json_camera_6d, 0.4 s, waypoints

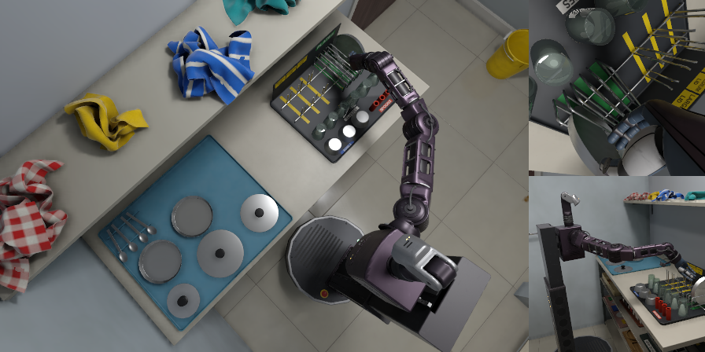R 392 -486 1253, 29 -71 65, -76 24 60, 18, tips 13 24 104, 18 55 106, 4 55 106, -10 55 102, -23 57 92. Base. Camera 1290, 0 -21 -98
{"arm": {"position": [0.392, -0.486, 1.253], "rotation": [0.585, 0.663, 0.467, -0.759, 0.244, 0.604], "gripper": 0.018, "thumb": [0.013, 0.024, 0.104], "index": [0.018, 0.055, 0.106], "middle": [0.004, 0.055, 0.106], "ring": [-0.010, 0.055, 0.102], "little": [-0.023, 0.057, 0.092]}, "base": [0.000, 0.000, 0.000]}

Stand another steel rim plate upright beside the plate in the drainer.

{"arm": {"position": [0.304, -0.377, 1.218], "rotation": [0.343, 0.876, 0.339, -0.928, 0.259, 0.269], "gripper": 0.018, "thumb": [0.012, 0.024, 0.105], "index": [0.018, 0.054, 0.106], "middle": [0.003, 0.055, 0.105], "ring": [-0.010, 0.056, 0.102], "little": [-0.023, 0.057, 0.092]}, "base": [0.000, 0.000, 0.000]}
